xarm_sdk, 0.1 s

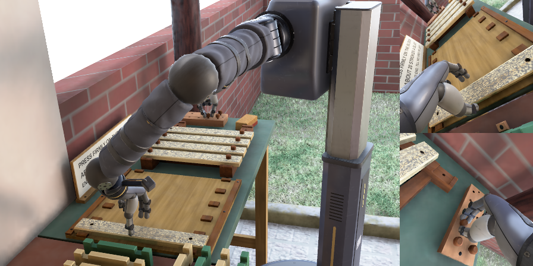R 526 -228 40, 0 0 -100, 96 29 0, 12, tips 15 33 124, 24 60 126, 6 60 125, -10 40 66, -22 39 59. L 263 525 46, 0 0 -100, -28 96 0, 61, tips 15 -9 124, 24 -85 126, 7 -84 125, -10 -40 66, -22 -39 59. Base. Camera -424 1211 691, 52 -76 -39, -83 -55 -5
right.set_servo_cartesian([525.6, -227.9, 39.5, -180.0, 0.2, 106.6])
right.set_gripper_position(103)
right.move_thumb(14.9, 33.1, 124.4)
right.move_index(23.9, 60.0, 125.7)
right.move_middle(5.9, 59.6, 125.4)
right.move_ring(-9.8, 40.5, 66.1)
right.move_little(-21.5, 39.0, 59.3)
left.set_servo_cartesian([262.5, 525.0, 45.7, 179.7, 0.0, -163.5])
left.set_gripper_position(540)
left.move_thumb(15.1, -8.5, 124.5)
left.move_index(24.2, -84.7, 125.6)
left.move_middle(6.7, -84.3, 125.2)
left.move_ring(-9.6, -39.9, 65.7)
left.move_little(-21.6, -38.6, 59.2)
base.move(0.0, 0.0, 0.0)

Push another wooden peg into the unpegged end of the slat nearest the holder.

right.set_servo_cartesian([525.8, -227.8, 52.4, -180.0, 0.2, 106.6])
right.set_gripper_position(0)
right.move_thumb(16.5, 52.2, 117.9)
right.move_index(21.9, 52.4, 122.7)
right.move_middle(6.0, 50.6, 121.5)
right.move_ring(-9.8, 40.5, 63.1)
right.move_little(-20.6, 39.0, 57.3)
left.set_servo_cartesian([262.5, 525.0, 45.8, 179.7, 0.0, -163.5])
left.set_gripper_position(543)
left.move_thumb(15.2, -8.3, 124.5)
left.move_index(24.2, -84.0, 125.6)
left.move_middle(6.7, -84.0, 125.3)
left.move_ring(-9.7, -39.8, 65.7)
left.move_little(-21.3, -38.9, 58.5)
